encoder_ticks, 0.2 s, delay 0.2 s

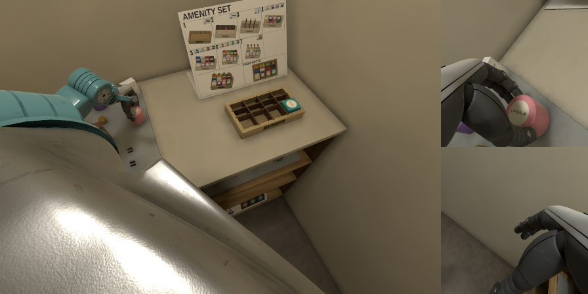R joints -46 -1 9 104 -22 -22 42, 138 -321 682, 0 0 -100, 88 -48 0, 96, tips 15 -12 123, 21 106 124, 4 106 125. L joints -38 37 43 118 29 -67 40, 256 582 910, 0 -1 -100, -66 -75 0, 46, tips 14 -13 124, 24 -74 125, 7 -75 125. Torso joints 377. Base. Head 40 58. Camera 98 45 1419, 40 34 -85, 65 -76 0
1529,2036,2151,3232,1796,1802,2527,96,15,-12,123,21,106,124,4,106,125,1612,2465,2539,3391,2383,1290,2508,46,14,-13,124,24,-74,125,7,-75,125,377,0,0,2048,2505,2710

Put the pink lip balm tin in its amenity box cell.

1529,2036,2151,3230,1796,1803,2527,96,15,-12,123,21,106,124,4,106,125,1721,2550,2436,3447,2344,1152,2625,32,15,-33,121,23,-64,123,6,-64,122,378,0,0,2048,2504,2710
